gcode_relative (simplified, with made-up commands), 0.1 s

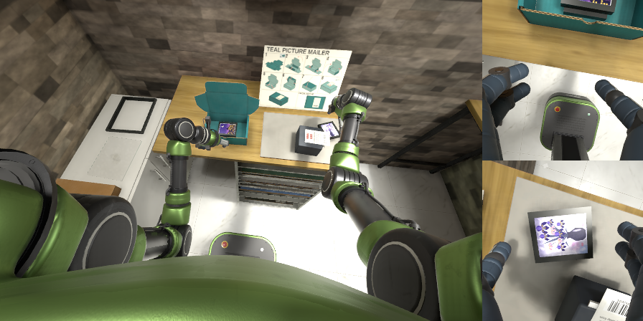R 738 -381 91, 8 -26 -96, -93 -38 3, 116, tips 0 -67 145, 12 66 147, -12 66 147. L 501 178 136, 34 3 -94, 9 -100 0, 71, tips 0 45 145, 12 -44 146, -12 -43 146. Base. Camera 97 7 815, 45 6 -89, 13 -99 0

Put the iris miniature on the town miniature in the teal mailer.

T1 G91 G1 X0.2 Y0.6 Z-12.9 A0.0 B0.0 C0.0 S115.8
